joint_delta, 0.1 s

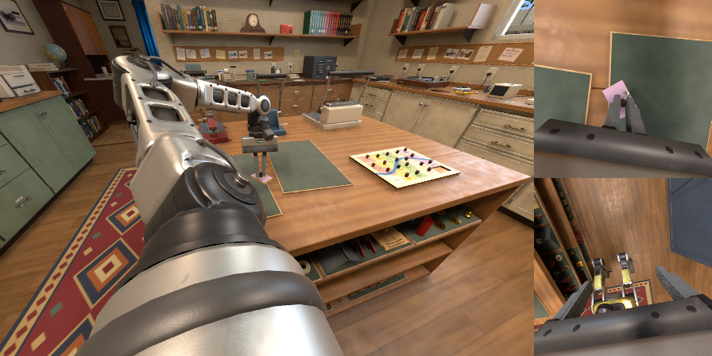R joints 152 40 -109 107 -40 100 -116, 305 -153 331, 0 0 -100, 0 -100 0, 110. L joints 48 118 -68 93 120 -82 53, 201 570 75, -5 -26 -97, -98 19 0, 10. Torso joints 293. Base. Head 72 35. Camera 67 84 403, 25 78 -57, 95 -31 0

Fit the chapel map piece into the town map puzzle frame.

L476449563500495514658490 B500500500
